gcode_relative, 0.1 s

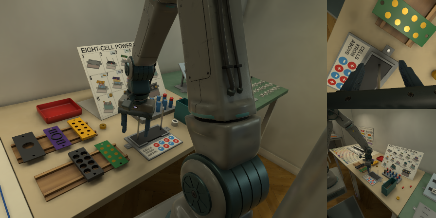R 441 -53 862, 0 0 -100, 70 72 0, 66. Camera -66 250 1282, 68 -56 -48, -58 -81 12

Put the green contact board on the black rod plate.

G91 G1 X-1.5 Y7.1 Z-0.2 A-0.1 B-0.2 C4.0 S66.3
